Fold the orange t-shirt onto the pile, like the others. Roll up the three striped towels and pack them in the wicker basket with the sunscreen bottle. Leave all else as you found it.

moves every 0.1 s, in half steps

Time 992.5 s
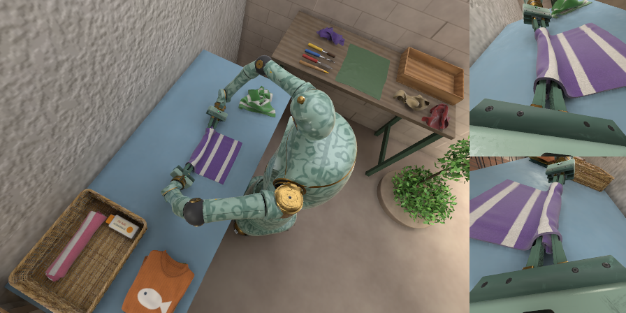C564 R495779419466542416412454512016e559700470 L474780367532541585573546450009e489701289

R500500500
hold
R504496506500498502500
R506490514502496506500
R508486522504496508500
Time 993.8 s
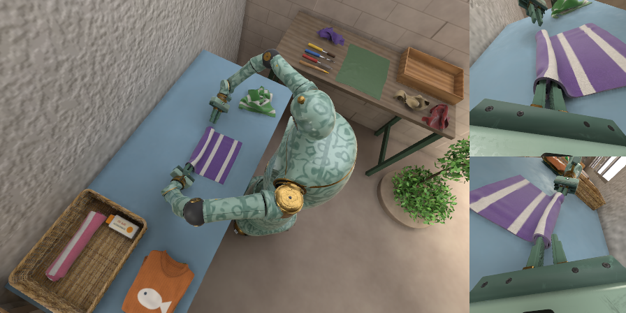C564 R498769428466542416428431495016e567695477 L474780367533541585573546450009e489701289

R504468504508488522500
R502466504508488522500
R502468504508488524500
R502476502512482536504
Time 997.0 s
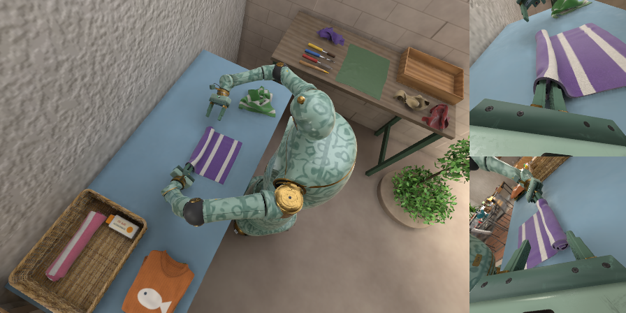C564 R499762429467541415418531547072e587718482 L474780367533541585573546450009e489701289

R494522484522478542500
R490532478518484524500
R488534476518486520500
R488536476518488520500
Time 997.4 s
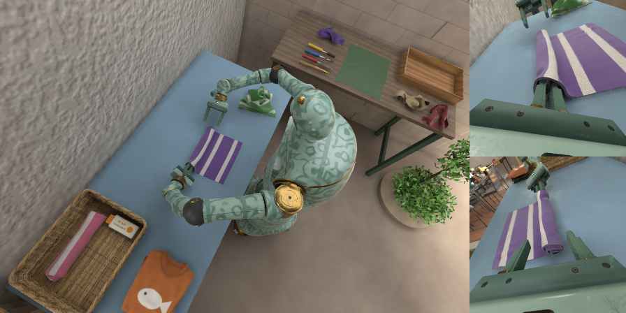C564 R496769424468547417408506539072e583722479 L474780367533541585573546450009e489701289

R488536476518488520500
R492526482514490514500
R496510492506496506500
R500502500
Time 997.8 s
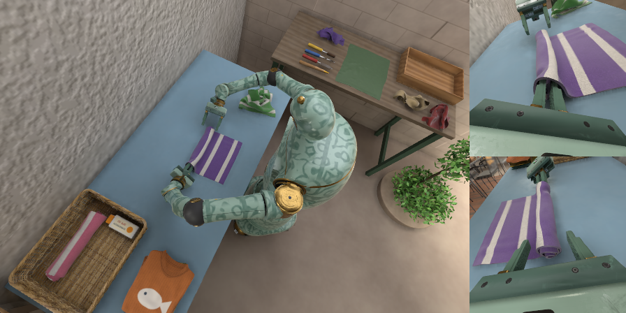C564 R494774421469550419406496534072e580724477 L474780367533541585573546450009e489701289

hold
hold
R500508496500500502500
R500518490
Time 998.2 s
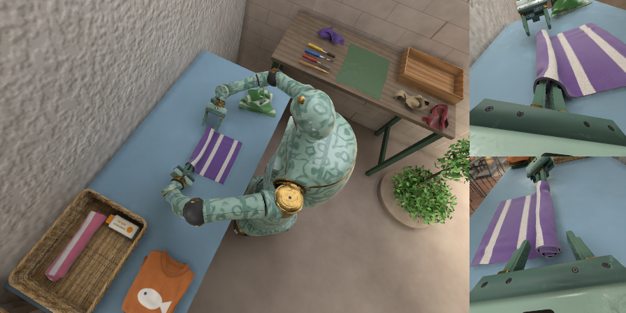C564 R494775421468550419406495534072e580724477 L474780367532541585573546450009e489701289

R500520488
R502520490502498502500
R502520494
R500518496
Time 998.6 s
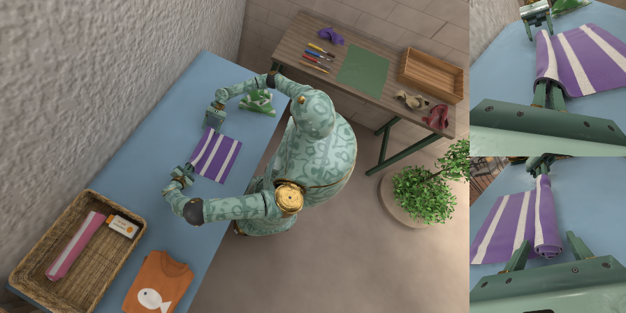C564 R494780419469550419406494533072e579727475 L474780367532541585573546450009e489701289

R498516496
R500516496
R500510498
hold
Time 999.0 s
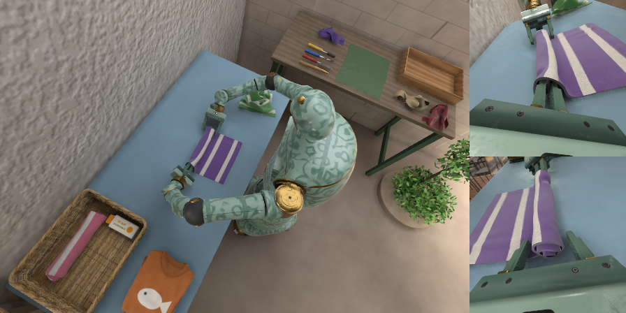C564 R494783418469550419406494533072e579729473 L474780367532541585573546450009e489701289

R500500500500500500497
hold
hold
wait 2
R502498500500500500491
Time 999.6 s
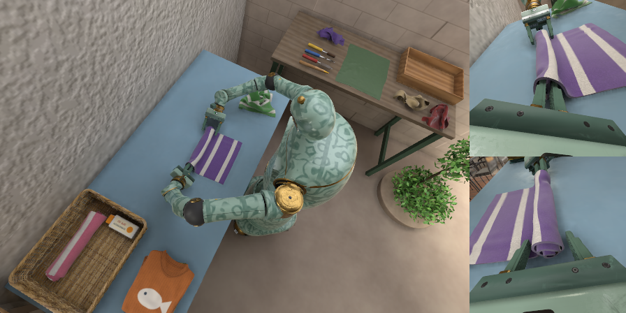C564 R494783418469550419406494533069e579729473 L474780367532541585573546450009e489701289

hold
hold
R500500500
R500500500500500500490
hold
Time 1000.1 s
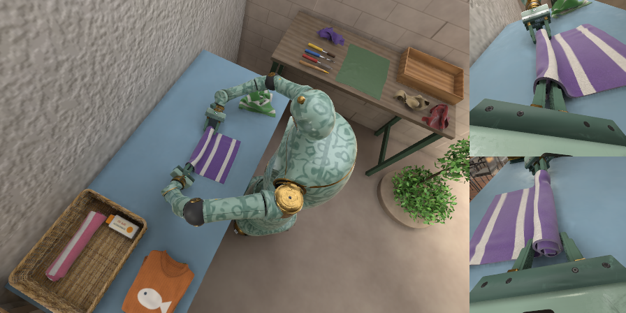C564 R494783419469550419406494533050e579729473 L474780367532541585573546450009e489701289

hold
hold
R500498498500500500490
hold
R502500500
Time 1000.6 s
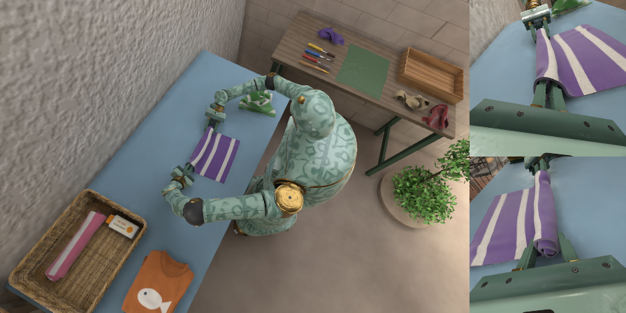C564 R494782418469550419406495533040e578729473 L474780367532541585573546450009e489701289

R502500500
R500500500502500502490
hold
R502498500500500500497
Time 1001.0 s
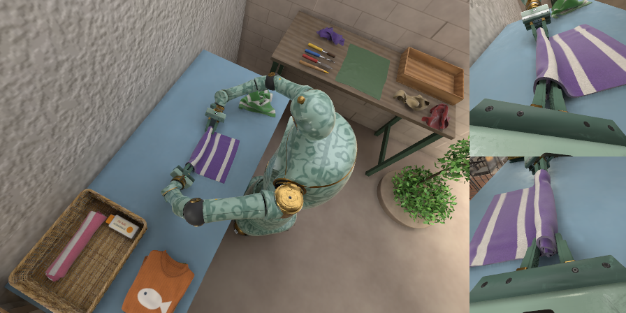C564 R494783418469550419406494533028e579729473 L474780367532541585573546450009e489701289

hold
R500500500500500500490
R500500500500500500490
hold
hold
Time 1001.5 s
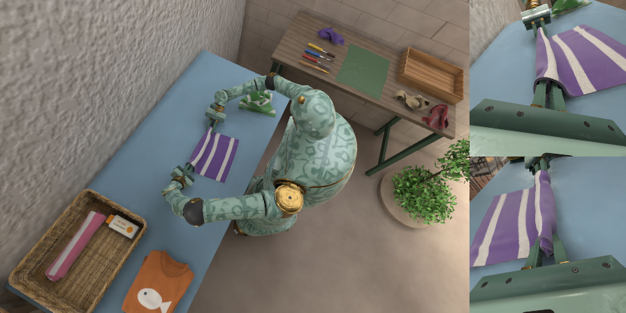C564 R494782418469550419406494533020e579729473 L474780367532541585573546450009e489701289

R502500500500500500490
hold
hold
hold
R500500500502500500492
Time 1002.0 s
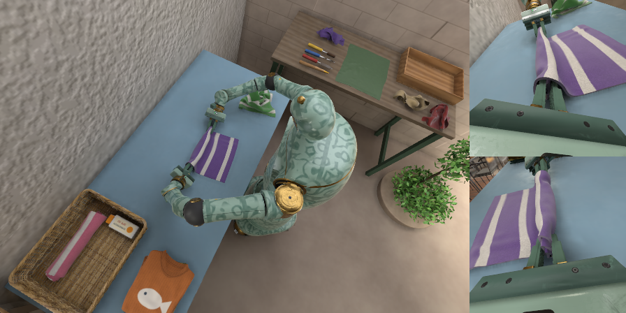C564 R494782418469550419406494533015e579729473 L474780367533541585573546450009e489701289

hold
R502500500500500500493
R502500500500500500493
R500500500500500500493
hold
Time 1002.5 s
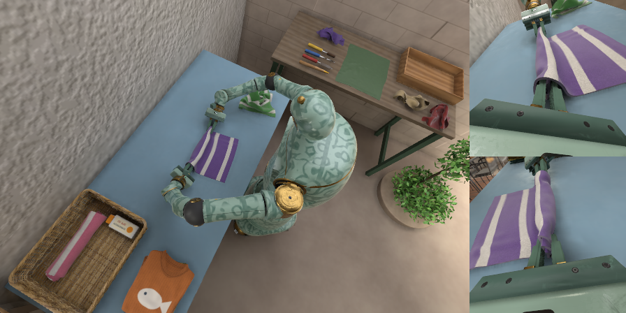C564 R494782418469550419406495533014e579729473 L474780367533541585573546450009e489701289

hold
L500498500500500500510
L500498500500500500507
hold
hold
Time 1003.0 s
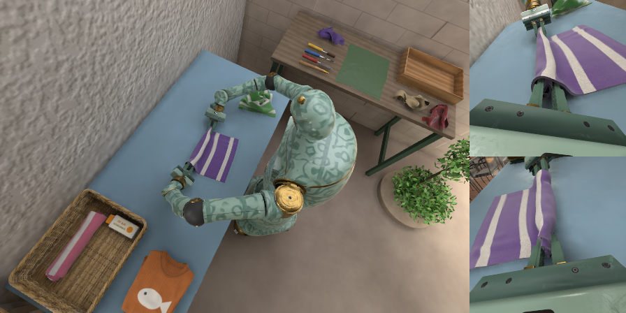C564 R494782418469550419406495533014e578729473 L474780367532541585573546450016e489701289

L500498498
L496494490500502504500
L494490482500506508500
L492488476502506510500
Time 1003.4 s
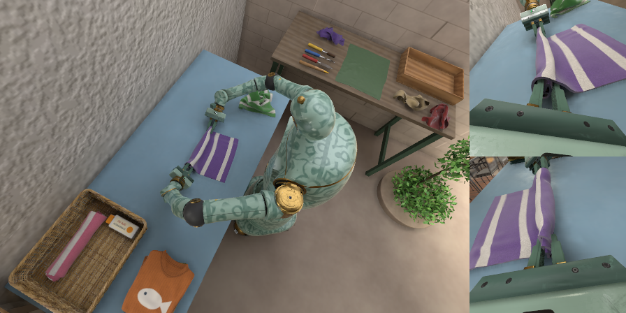C564 R494782418469550419406495533014e578729473 L474779365533542584570548448016e489699288

L490486476504504510500
L492486476504506510500
L492486480504506510500
L494480486508508516500e506498472
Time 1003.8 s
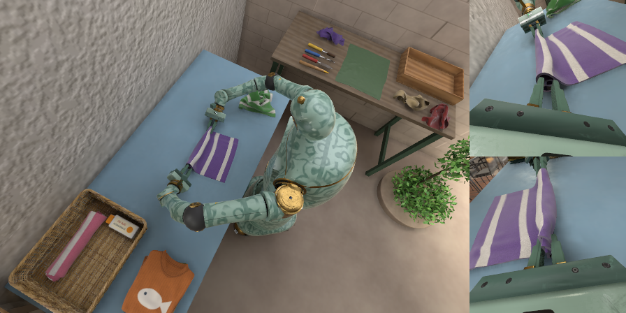C564 R494782418469550419406495533013e578729473 L471776360533542584564555447016e489697284

L498470492510510520500e506494470
L500468494510512522500
L498468496510512522500
L498468494510512522500
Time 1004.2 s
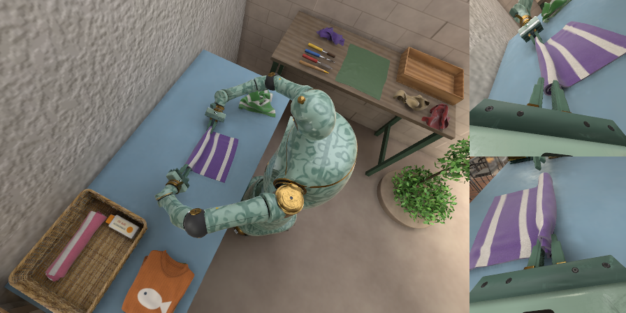C564 R494782418469550419406495533013e578729473 L471769359533542585549569447016e491695279

L498468494510510522500
L500466496510510522500e506492476
L500470494512514526505e508500472
L500482496520524544500e508510478
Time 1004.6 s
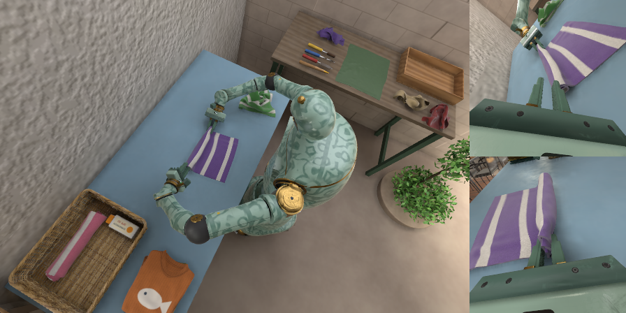C564 R494782418469550419406495533013e578729473 L470763358533541585531581449021e492693273

L500494500526532564504e510528476
L500498500530534574500
L500500498530536576504
L500498500530536576500
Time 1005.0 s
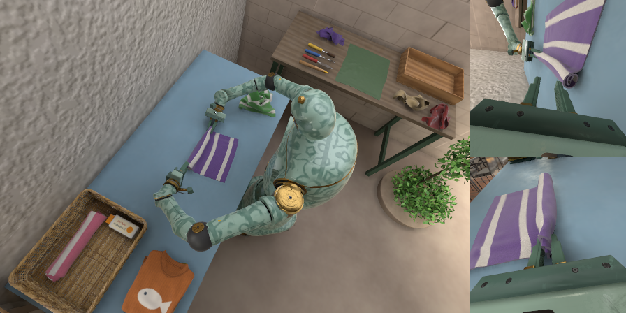C564 R494782418469550419406495533013e578729473 L470762357533541585472590468029e494699269

L502498500530536574504
L502500500530536574500
L500500500530536576504
L500500500530536576500
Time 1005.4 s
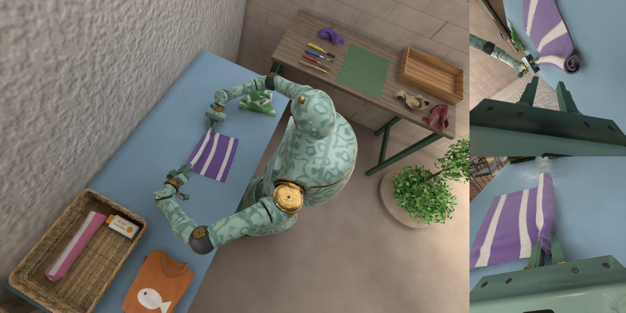C564 R494782418469550419406495533013e578729473 L470762358533541585426567497037e496703267

L502498500530536574504
L502498500530536574500
L502500500530536576504
L500500500532536576500
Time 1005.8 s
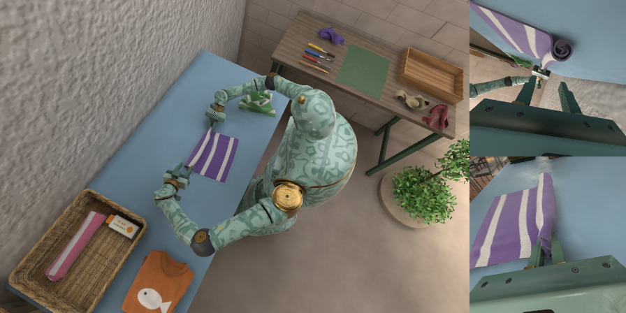C564 R494782418469550419406495533013e578729473 L470762358533541585406504535045e497707265

L500498500532536574505
L500498500530536576500
L500500500530536578504e504508496
L502500500532538580500
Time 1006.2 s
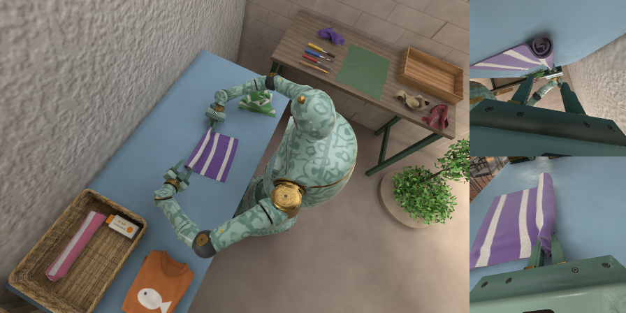C564 R494782418469550419406495533013e578729473 L470762358534541585435445552054e498710264

L502498500532538580504
L500500500532536578500
L500498500532538578504
L502498500532538578500
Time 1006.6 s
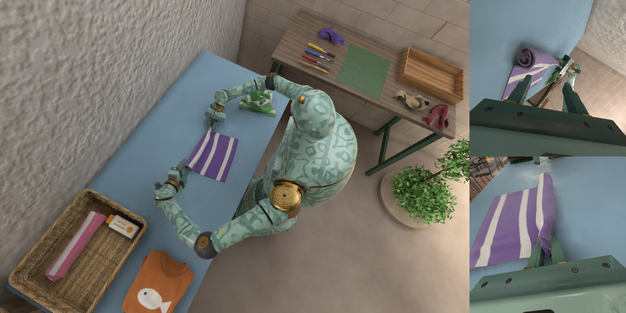C564 R494782418469550419406495533013e578729473 L470762357534541585496411545062e499714263

L502500500532536578504
L500500500532536578500
L500500500532538578504e502506500
L502500500532538578500
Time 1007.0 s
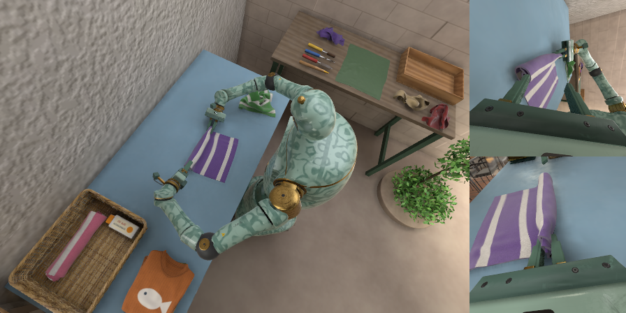C564 R494782418469550419406495533013e578729473 L470762357533541585559420515070e500716263

L500498500532538580505
L500498500532536578500
L502502502530534574500
L504514512518528556500
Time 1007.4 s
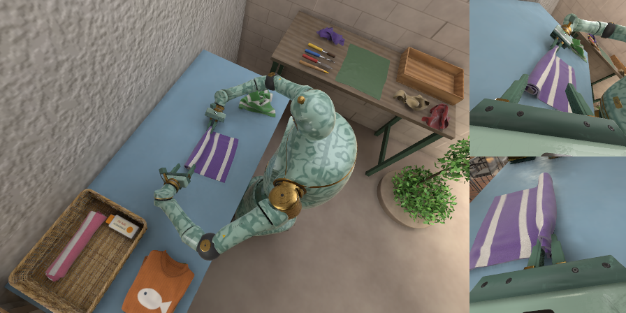C564 R494782418469550419406495533013e578729473 L470762358533541585593469479075e502719263

L506528522506518536500
L506536528502514528500
L506536526500512528500
L508534526500512526500
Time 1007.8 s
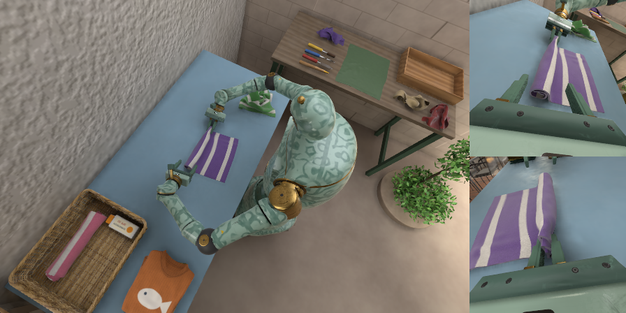C564 R494782418469550419406495533013e578729473 L471769363533547582594494466075e501722268

L506532524500512524500
L504520516500506516500
hold
R502500500
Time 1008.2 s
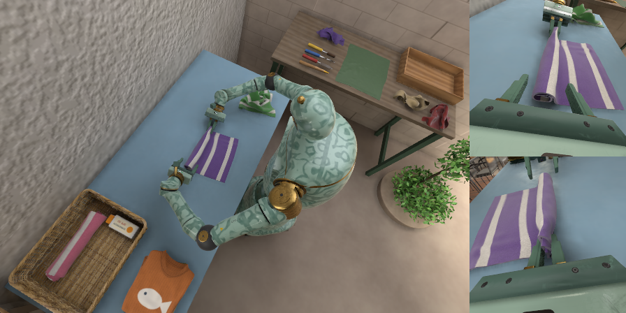C564 R494782418469550419406495533013e578729473 L472774367531550581592505461075e500724271

hold
L500500500500500500495
L500508500
L502516502502502502491
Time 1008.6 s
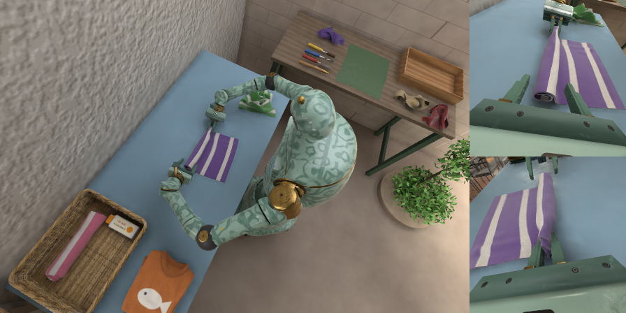C564 R494782418469550419406495533013e579729473 L472775367531550581592505461066e500725271

L502520502
L502522502
L502520504
L502520504
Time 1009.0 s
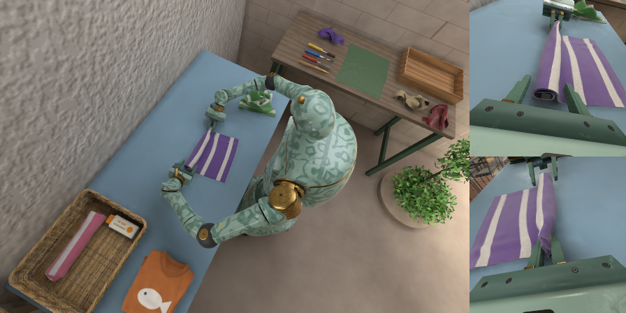C564 R494782418469550419406495533013e579729473 L472780367532550581592506460066e501727273

L502520502
L502516502
L502508502
hold
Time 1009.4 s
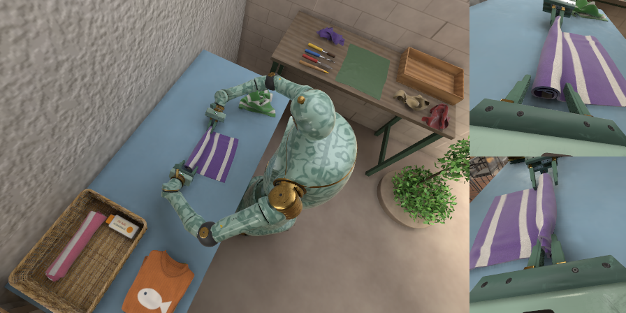C564 R494782418469550419406495533013e579729473 L473783368532550581592506460066e501729274

L500500500
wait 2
L500500500500500502490
hold
L502500500500500500500
hold
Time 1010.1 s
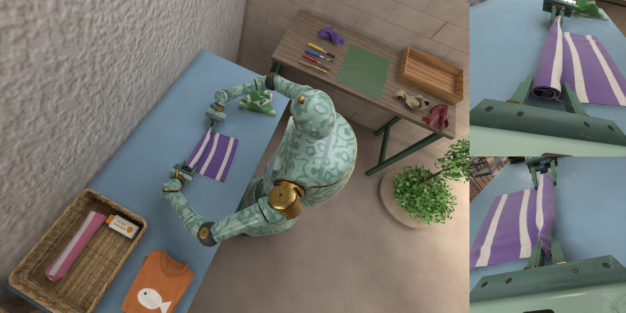C564 R494782418469550419406495533013e579729473 L473783368531550581592506460056e501729274

L500500500500500500490
hold
hold
hold
L500498500500500500490
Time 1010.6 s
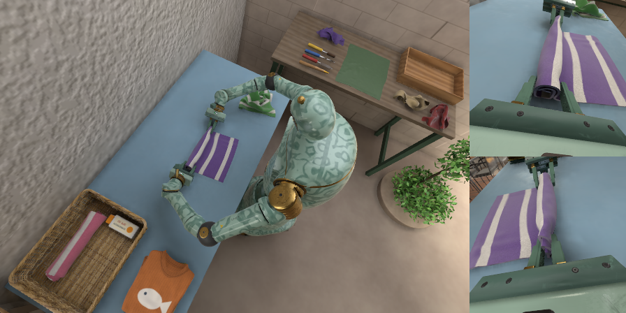C564 R494782418469550419406495533013e579729473 L473783368532550581592506460046e501729275

hold
hold
hold
L502500500500500500490
L502500500500500500490
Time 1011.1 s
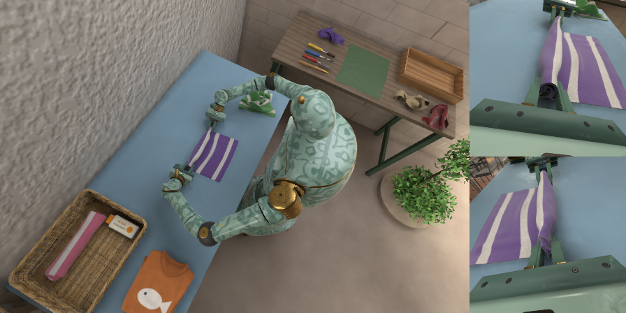C564 R494782418469550419406495533013e579729473 L473783368532550581592506460027e501729275

L500500500500500500490
L500500500500500500490
L500500500500500502490
hold
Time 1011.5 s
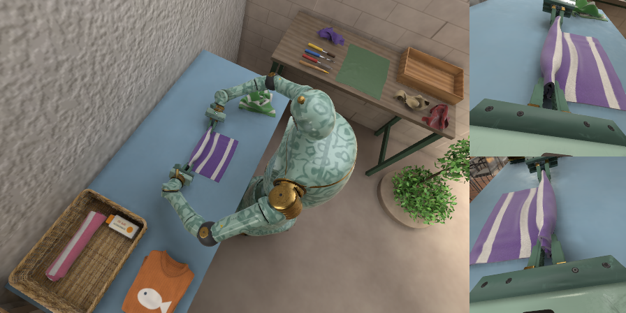C564 R494782418469550419406495533013e579729473 L473783368532550581592506460015e501729275

hold
L500500498500500500492
L500500498500500500492
hold
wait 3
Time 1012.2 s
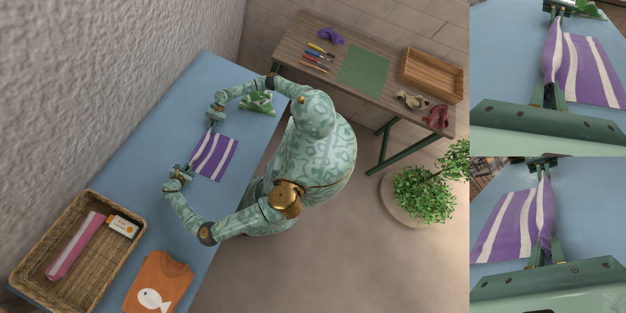C564 R494782418469550419406495533013e579729473 L473783368532550581592506460014e501729275

R502486500498500502500 L504484498502498498500
R504470498494502502500 L506468498506498496500
R506462498490502502500 L506462498508500496500
R506462498490500502500 L508462496510500496500
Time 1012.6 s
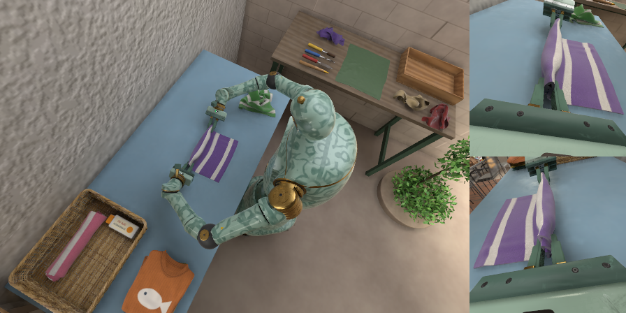C564 R495777418468546417406495534013e581728475 L474778367532546582592505461014e501728272

R508462496486500504500 L508460496512498492500
R510460496484502504500 L510460496514498490500
R510460496482502504500 L512460496516498492500e506496482
R510458496480502504500 L512460494518500492500
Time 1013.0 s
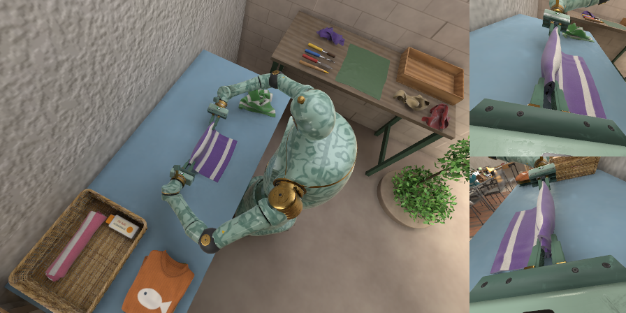C564 R497769417466536413406497535013e584728476 L476769367534536587593504462014e503727268

R510458498482502504500 L510458494518500490500
R512460498482500504500 L512460494516498490500
R510460498480500506500 L512460492516498490500
R510462498478502506500e514504502 L510462492518498490500
